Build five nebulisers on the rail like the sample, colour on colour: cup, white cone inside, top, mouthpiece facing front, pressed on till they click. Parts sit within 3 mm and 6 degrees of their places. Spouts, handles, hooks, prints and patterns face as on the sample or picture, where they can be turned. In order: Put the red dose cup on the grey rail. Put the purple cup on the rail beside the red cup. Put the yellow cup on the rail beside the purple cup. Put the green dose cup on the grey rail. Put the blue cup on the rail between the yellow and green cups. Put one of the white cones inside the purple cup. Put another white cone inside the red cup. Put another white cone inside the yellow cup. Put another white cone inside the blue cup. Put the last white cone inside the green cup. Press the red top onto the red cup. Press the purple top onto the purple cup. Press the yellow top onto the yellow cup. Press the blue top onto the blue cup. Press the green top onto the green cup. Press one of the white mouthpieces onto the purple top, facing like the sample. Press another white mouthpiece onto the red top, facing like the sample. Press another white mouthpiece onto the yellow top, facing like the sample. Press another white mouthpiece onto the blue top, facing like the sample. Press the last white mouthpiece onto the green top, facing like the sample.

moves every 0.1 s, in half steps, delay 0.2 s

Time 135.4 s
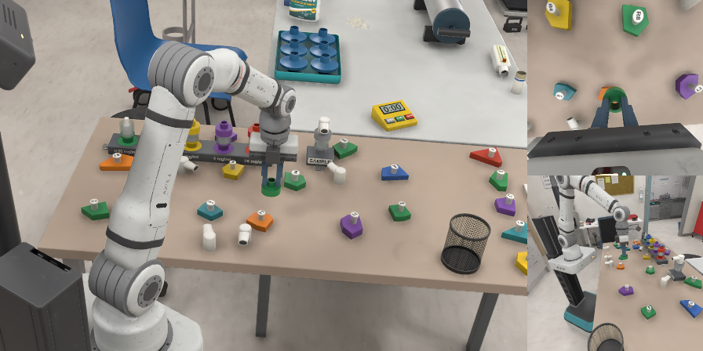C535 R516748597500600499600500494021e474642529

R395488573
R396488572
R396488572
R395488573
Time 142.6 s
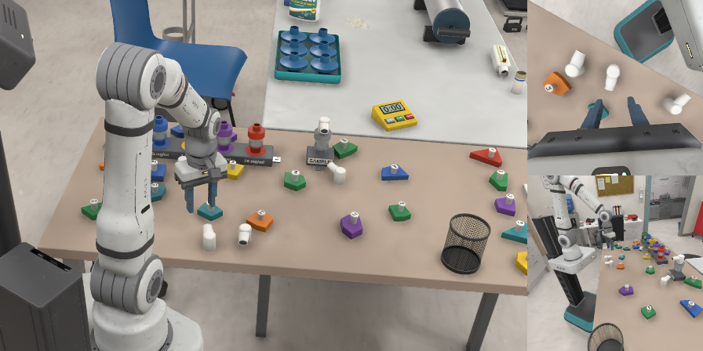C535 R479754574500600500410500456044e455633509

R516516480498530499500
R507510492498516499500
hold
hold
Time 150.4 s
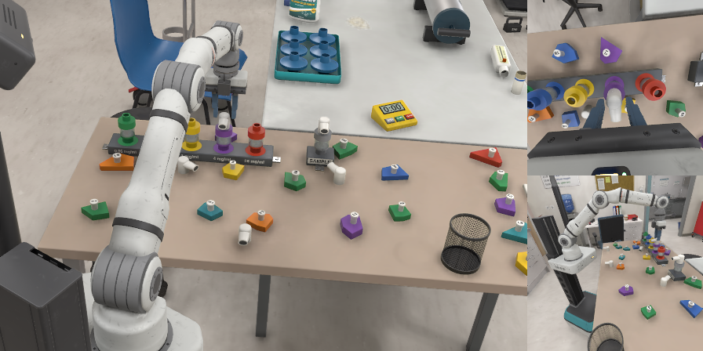C535 R488741662500600500600500494038e467671572

R582490474497538501500
R598496471497548501500
R604500468496558502500
R601502469496566502500
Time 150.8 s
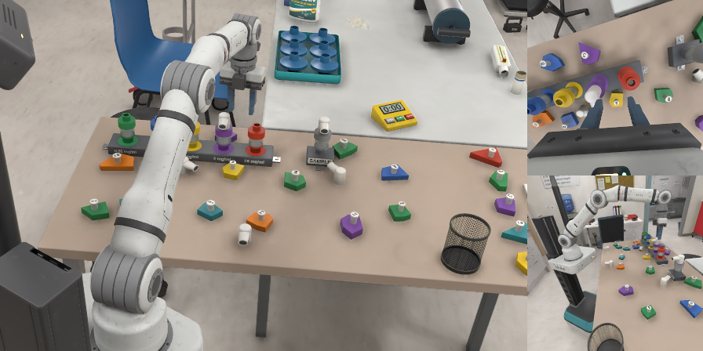C535 R501736658500600499596500472044e472670570

R601502469496572502500
R601502469499578502500
R603502470498582503500
R601502469498584503500
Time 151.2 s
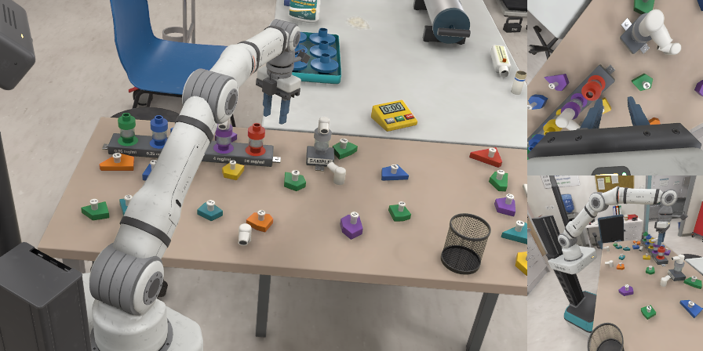C535 R524736650497600497570500429044e484674568

R602504471498586503500
R600502470500586504500
R600512470500584504500
R594522474500580504500
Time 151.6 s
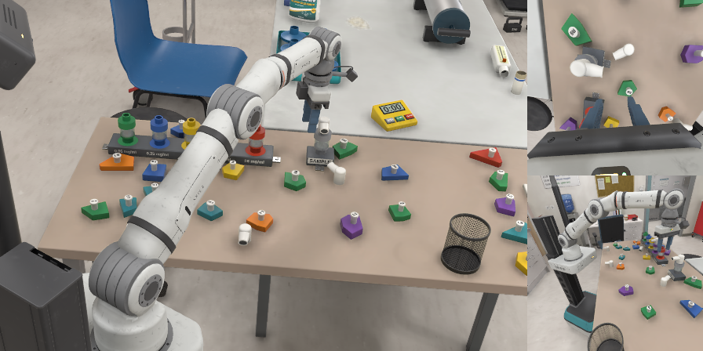C535 R546737644493600499513500401044e497682567

R576542481501576503500
R552558486502570501500
R526566492502562501500
R510566499503554502500
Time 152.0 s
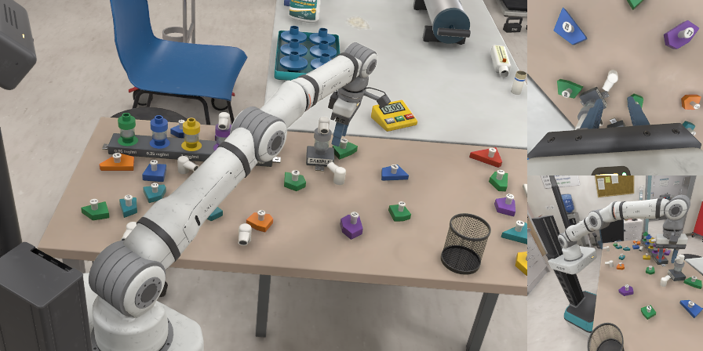C535 R563742639490599504462500408044e509694565

R502550504502542501500
R499530502502530501500
R497514501502516501500
hold
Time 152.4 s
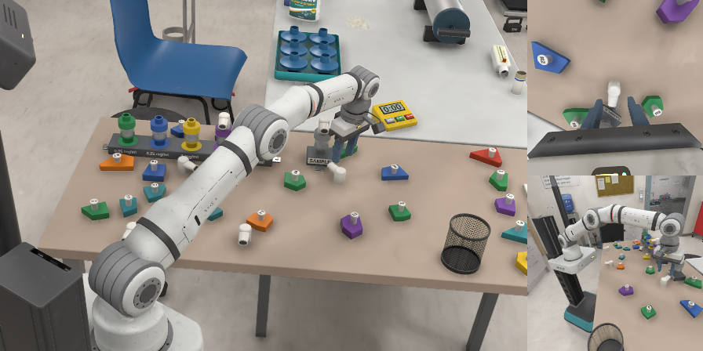C535 R566756638492599508426500432044e510691563

hold
R500498500
hold
hold
R500498500
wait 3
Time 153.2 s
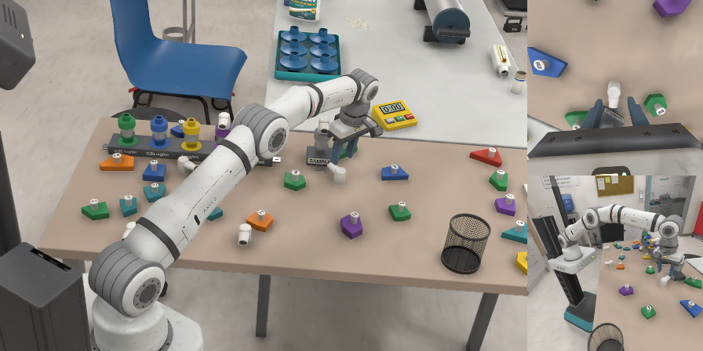C535 R566757638492599510424500436044e510690562

R500508500
R500520500
R499534502
R501544503
R502548501
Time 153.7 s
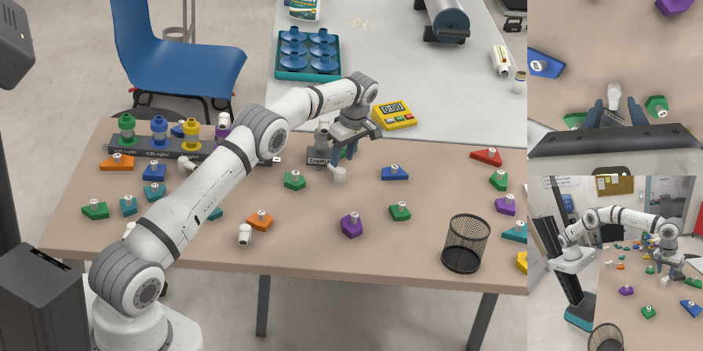C535 R566760638492599510424500436044e510690563

R500544500
R500528500
R498514499500500500471
R500508500
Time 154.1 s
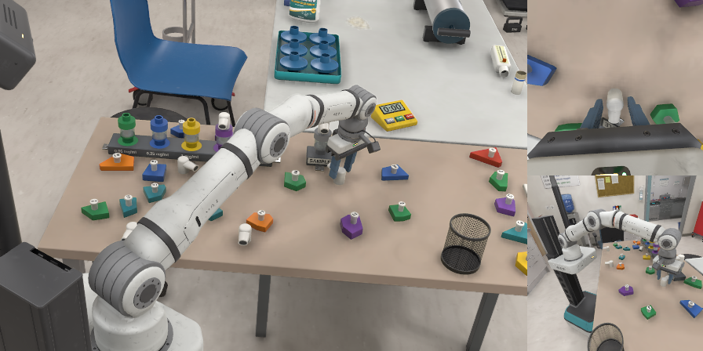C535 R566769638492599509424500436044e511693564

hold
hold
hold
hold
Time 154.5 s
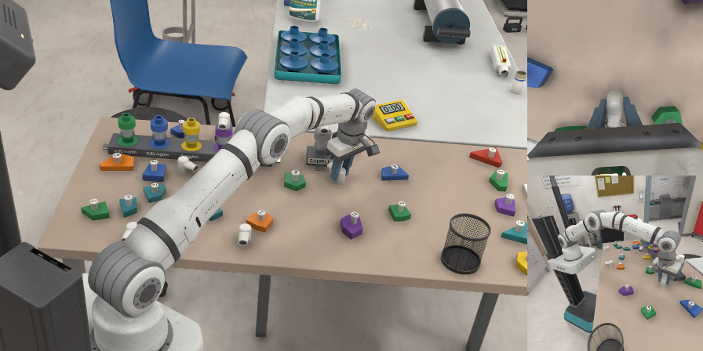C535 R566771639492599510424500436029e511694564

R500488500
R500472500
R499446497
R498430496
R493428496
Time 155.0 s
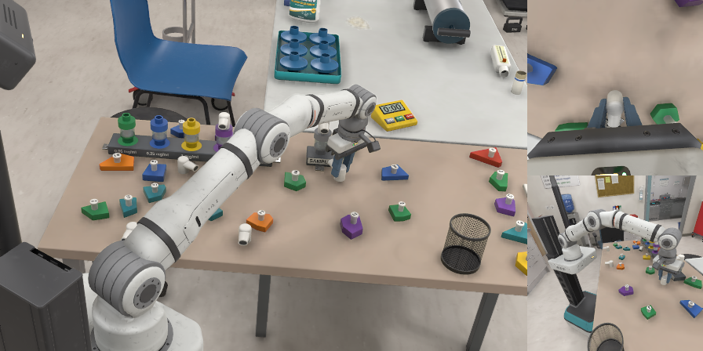C535 R566767639492599510424500436028e511694564

R484440495
R470456492500490500500
R455470486500480500500
R446478485500470500500
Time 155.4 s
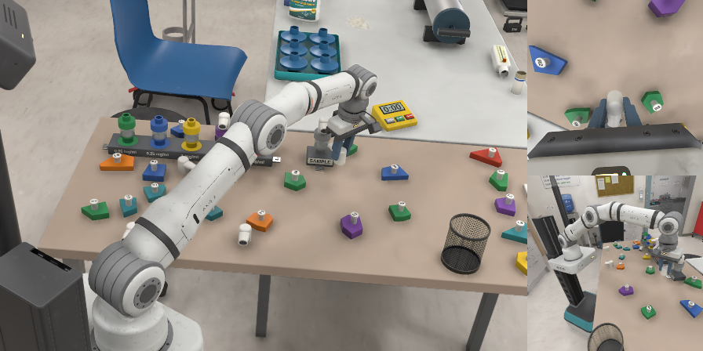C535 R564753638492599510424500435028e509688562

R445482487498462499500
R445484491498452499500
R444484493499446502500
R443484495499442502500
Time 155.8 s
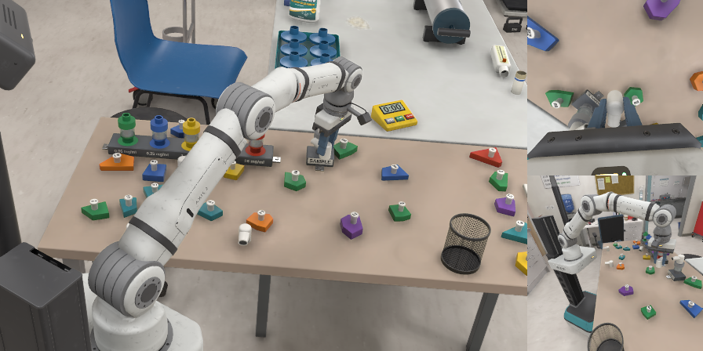C535 R553748635491599507443500418028e502676559

R443484499500436500500
R444486505500432500500
R447486508500428500500
R447486511498426499500
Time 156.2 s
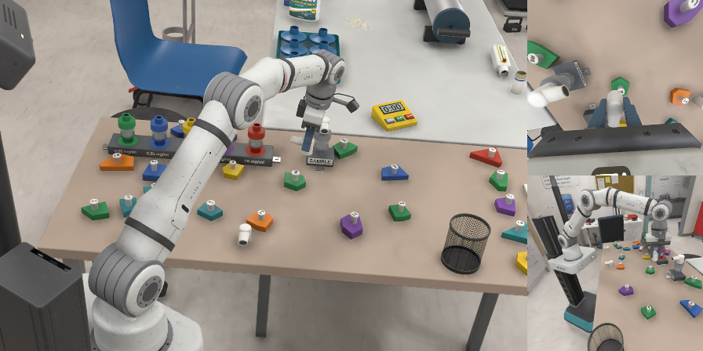C535 R540745635488599502485500401028e496670558

R449484517500424500500
R450484522499424502500
R454486524499424502500
R455486530500426500500
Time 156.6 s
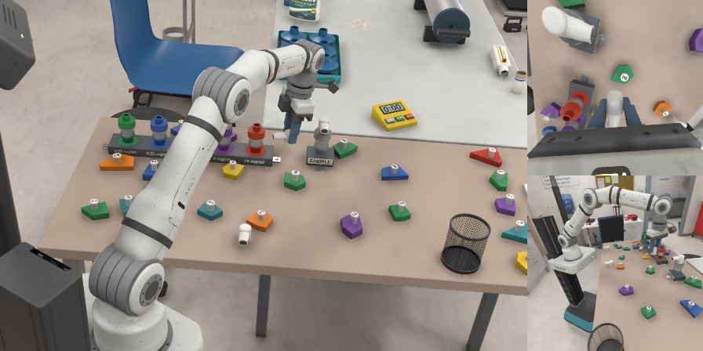C535 R529742638489599495540500408028e490669561

R458486533501428498500
R460488537500430500500
R463490541500434500500
R466492543500438500500
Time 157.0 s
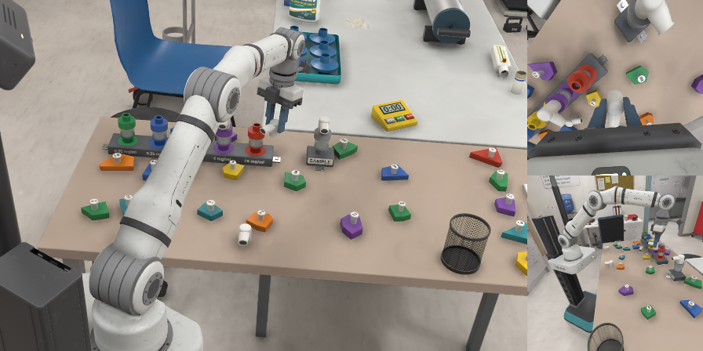C535 R520739645493599490582500443028e485672566

R468492544500444500500
R471500546500452500500
R474506545500458500500
R481512533500466500500
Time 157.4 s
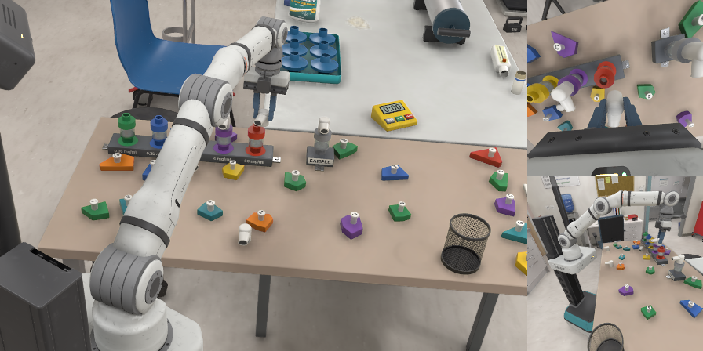C535 R513737654498599487599500484028e481680574

R490516517501474498500
R499510506501486498500
hold
R500500500
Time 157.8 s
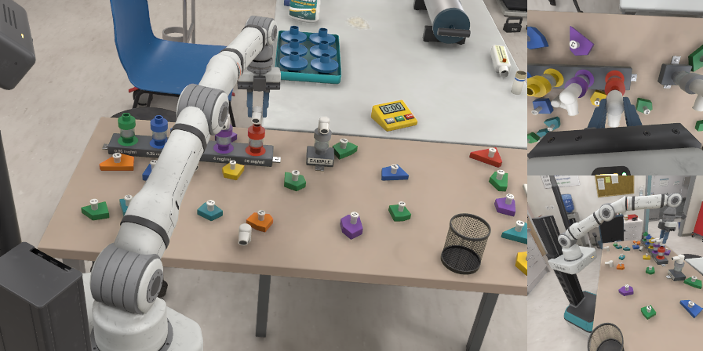C535 R509740661501599487600500508028e479689580

hold
hold
R500504500
R500512500
R500518500
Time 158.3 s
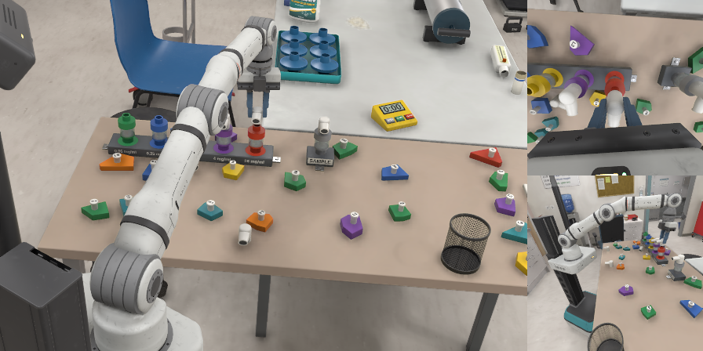C535 R509740661502599488600500508028e479689580

R500518500
R500518500
R500520500
R500520500
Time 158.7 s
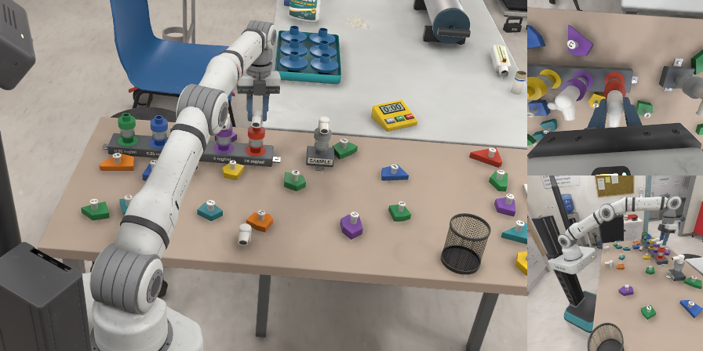C535 R509744661502599487600500508028e479689580

R500520500
R500524500
R500530500
R500532500
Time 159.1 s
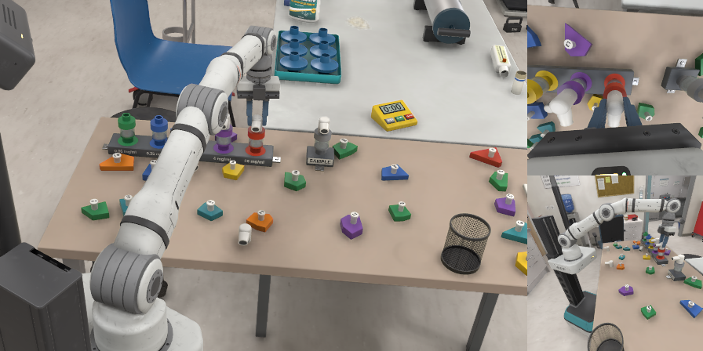C535 R509747661501599488600500508028e479689580

hold
hold
R500516500
R500504500497500501510
R500500500
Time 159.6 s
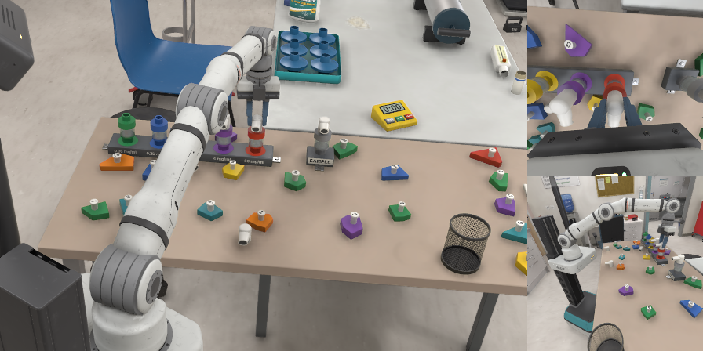C535 R509747661501599489600499508028e479688580

hold
hold
hold
hold
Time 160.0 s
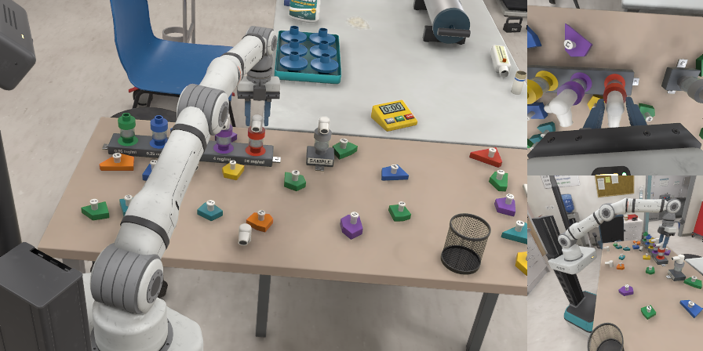C535 R509747661501599488600500508038e479689580

R500486500
R499472497
R498454492
R498446483500500500506
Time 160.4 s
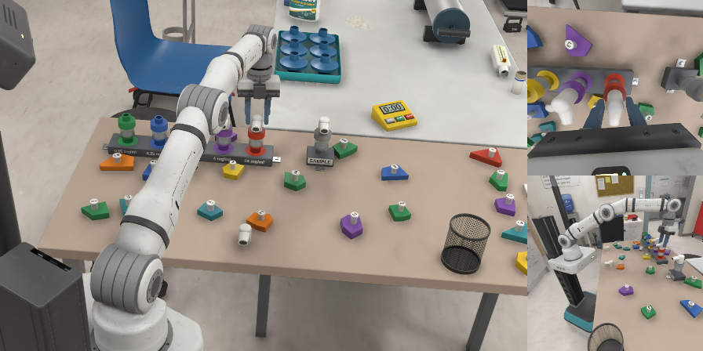C535 R509745661501599488600500508038e479689580

R500460461
R499480437502502501500
R496496415
R495510398503504499500
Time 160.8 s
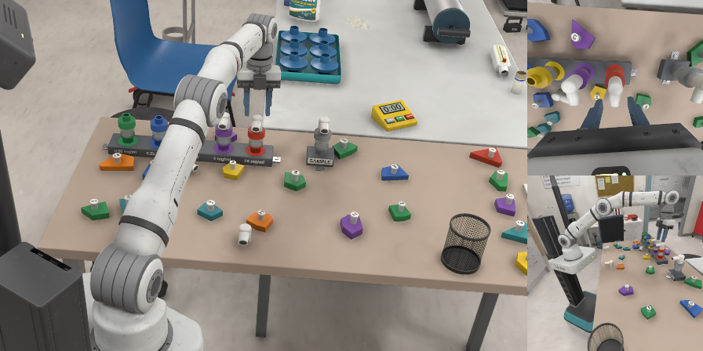C535 R509736655501599488600500508044e478681576

R494520386503506499500
R495526377504506500500
R494528374504506500500
R493528373503508502500
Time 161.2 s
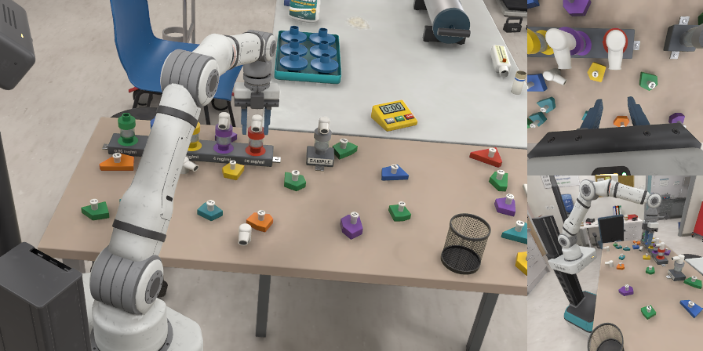C535 R508739633501600491600499505044e475658557

R493528373503508502500
R494528374504508500500
R493530376504508500500
R494530379503508499500
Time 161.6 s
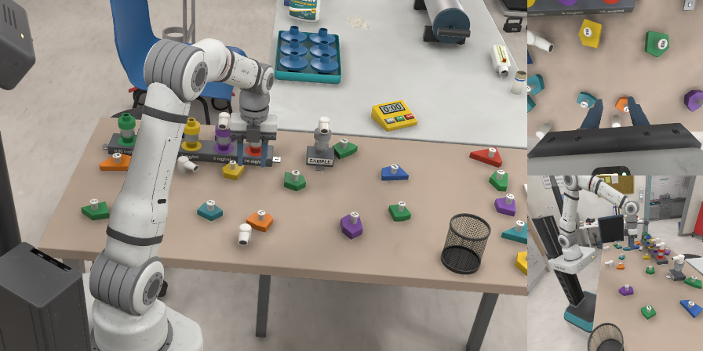C535 R506745605500600495600500499044e470644537

R496532391503506499500
R497536410502506501500
R497536438502506501500
R500530468
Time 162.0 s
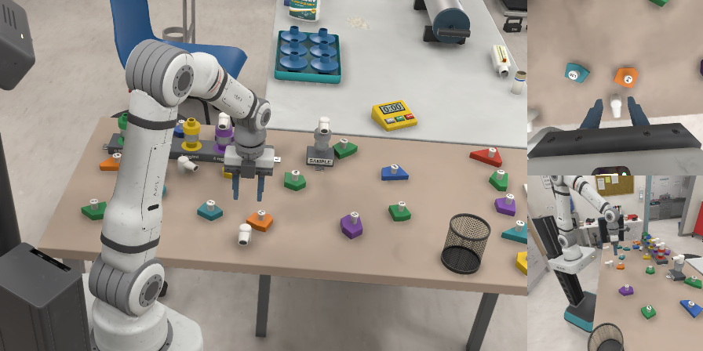C535 R505752581500600499600500494044e465637520

R500520488500502500500
R499510497
hold
hold
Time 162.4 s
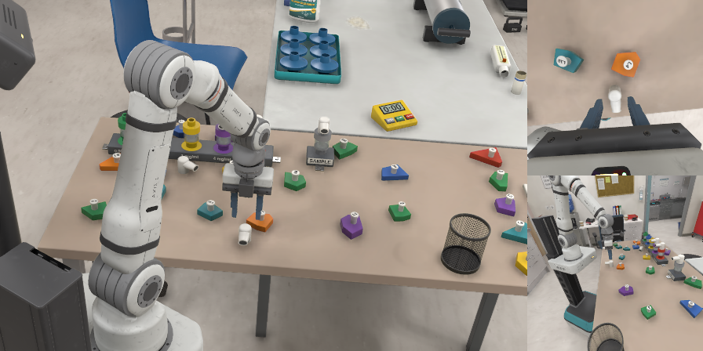C535 R505757574500600500600500491044e465636517

R500508500
R499520497
R499534497
R499542497
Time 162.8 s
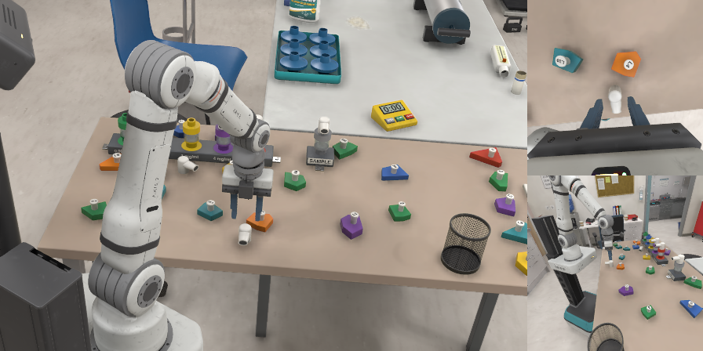C535 R505759574500600500600500491044e466636518

R498544499
R500540500
R500528500
R500516500503500499471
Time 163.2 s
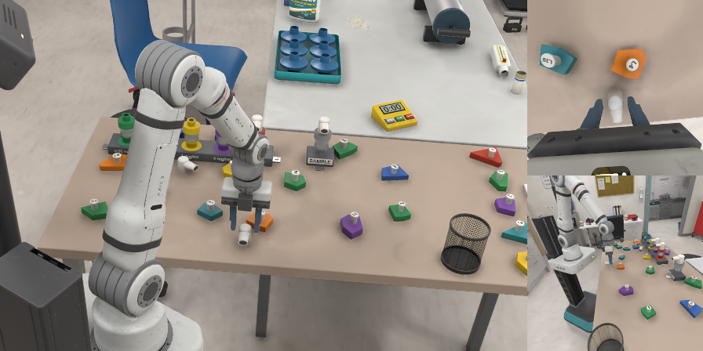C535 R504768574500600499600500491044e469638523

R500506500
R498502499500500500500
R500502500
hold
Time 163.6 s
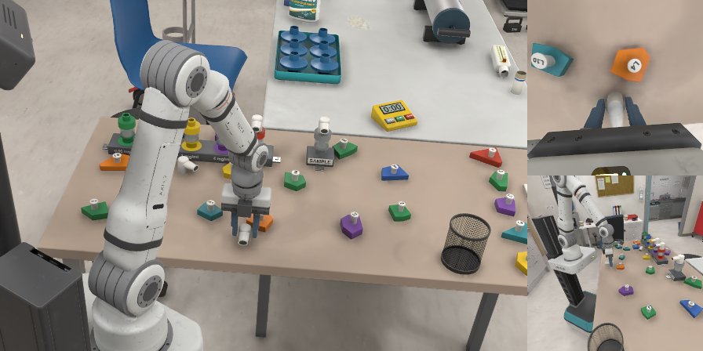C535 R504771574500600501600500491032e471639525

hold
R500490500
R500474500
R500448500
R498428499
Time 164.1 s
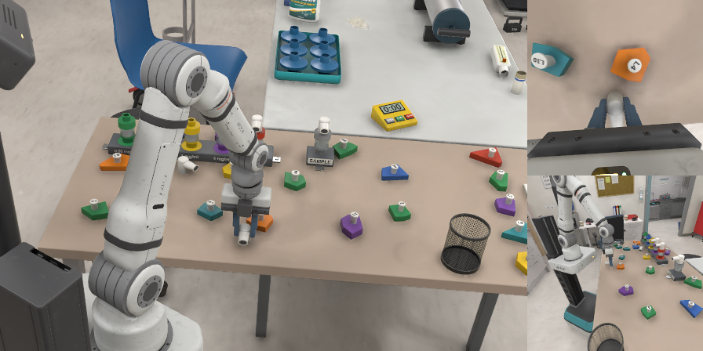C535 R504770574500600500600500491029e471639525

R494428503
R486440513
R468456535
R449468556
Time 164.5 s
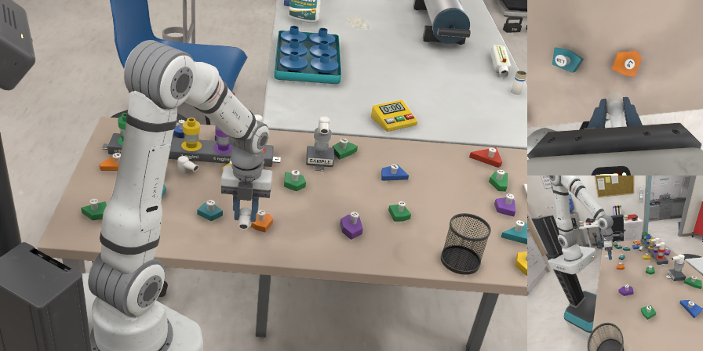C535 R504759574500600500600500491029e465636516

R433476577
R426480589
R427482599
R431484603501498503500
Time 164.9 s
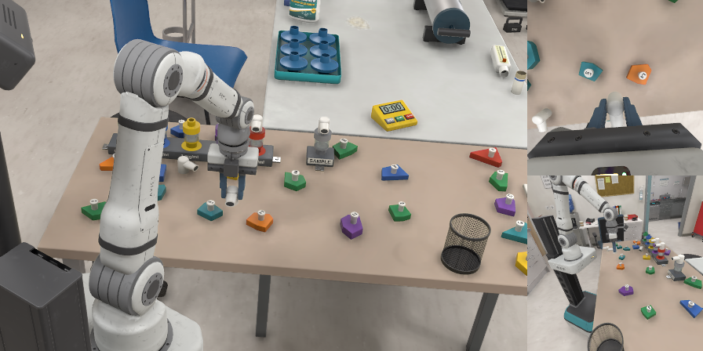C535 R494749585501600500600499491029e461635517

R436484606
R442484608
R449484612
R454482615502498501500
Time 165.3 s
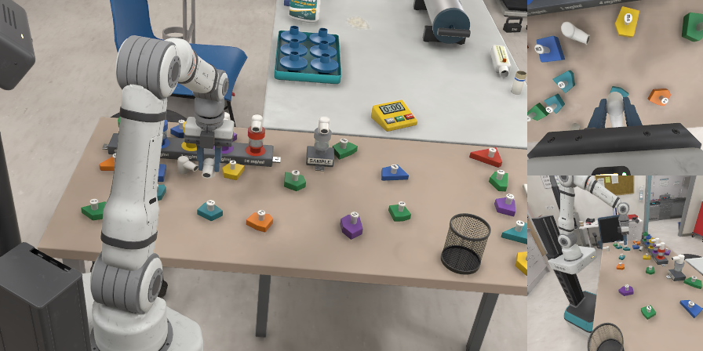C535 R479745607500600499600500492029e459639530

R461482616
R467484617
R474486617
R480486614
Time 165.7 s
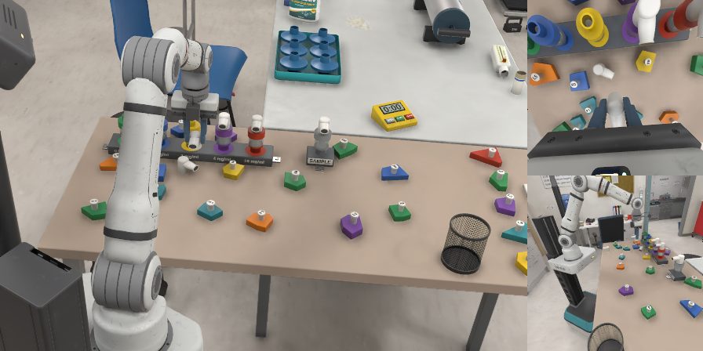C535 R469741632500600499600500493029e457647547

R488492597
R493498577503498499500
R496504551
R497508529
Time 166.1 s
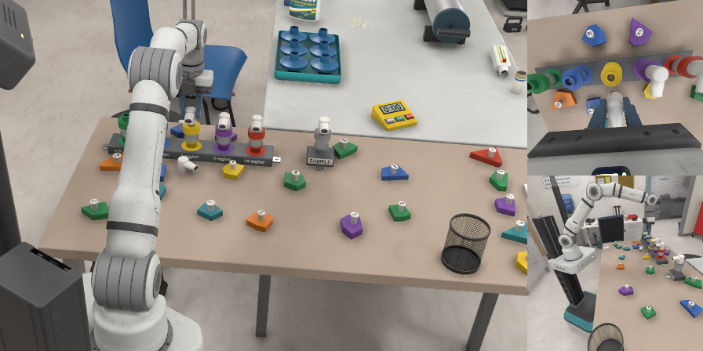C535 R465739656500600499600500493029e457661565

R498506511
hold
hold
R503504499
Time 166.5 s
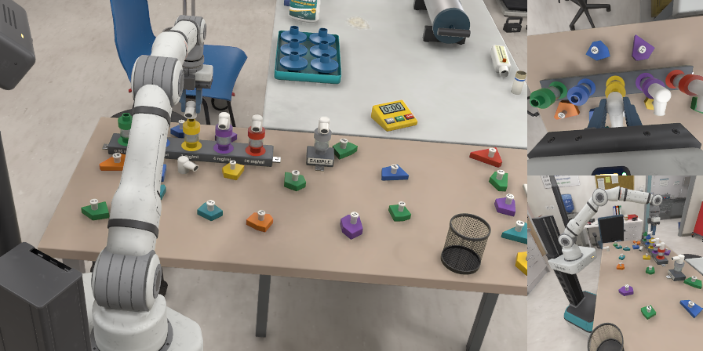C535 R465740663500600500600500494029e457668571

R503512499
R502518501
R500520500
R500520500
